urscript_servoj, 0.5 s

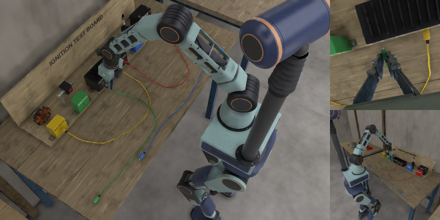R joints -17 40 -10 97 8 31 4, 604 87 884, 22 0 -98, 0 -100 0, 11. Torso joints 363. Base. Camera -104 743 2078, 29 -47 -83, -85 -53 0
servoj([-0.3009, 0.7058, -0.1757, 1.6966, 0.1388, 0.5336, 0.0697])
rq_move(234)
set_torso([0.363])
set_base([0.000, 0.000, 0.0000])

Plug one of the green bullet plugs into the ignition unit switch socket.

servoj([-0.2792, 0.7202, -0.1680, 1.6676, 0.1426, 0.5383, 0.0538])
rq_move(255)
